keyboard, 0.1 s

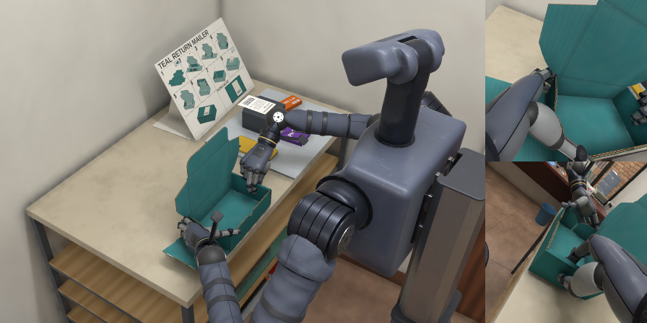R 41 1113 1221, -13 97 -20, -53 -23 -82, 3, tips 14 39 123, 19 56 125, 9 57 125, -10 43 55, -22 42 51. L -80 1109 1063, 42 50 76, 89 -6 -45, 96, tips 25 34 110, 21 -126 110, 4 -125 113, -12 -121 113, -28 -117 93. Base. Camera 1980, 0 64 77, 100 0 0

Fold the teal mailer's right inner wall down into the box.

R> x3 thumb 0 -1 1 index 0 1 0
